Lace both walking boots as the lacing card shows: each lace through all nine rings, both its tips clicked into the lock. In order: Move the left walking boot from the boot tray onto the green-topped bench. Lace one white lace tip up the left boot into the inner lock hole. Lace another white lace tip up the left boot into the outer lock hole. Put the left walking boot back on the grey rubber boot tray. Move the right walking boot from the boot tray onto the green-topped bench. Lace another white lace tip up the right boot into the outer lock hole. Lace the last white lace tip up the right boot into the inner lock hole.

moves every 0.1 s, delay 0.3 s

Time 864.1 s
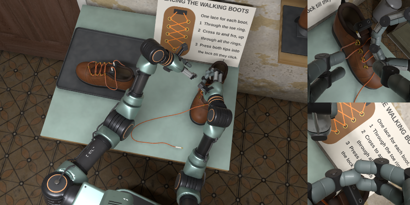C568 R559794399497534594560425529000t500494629i512503630m488504630e535827291 L542789398564577503543468416036t500527645i512474647m488474647e469793345

hold
hold
hold
R502499496t500501500i500500499m500501500
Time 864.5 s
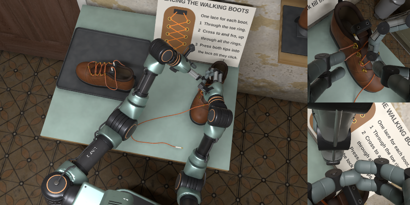C568 R559794399496533594560425529000t500494629i512503630m488504630e535827291 L545790398561579503544469416036t500527645i512474647m488474647e471790344

R505499492t500497500i500504500m500504500
R509499487498501502500t500494500i500508500m500507500
R512499484495501505500t500493501i500508501m500508501
R514500485490501511500t500495501 L500499499
R515501489485502516500t500498500
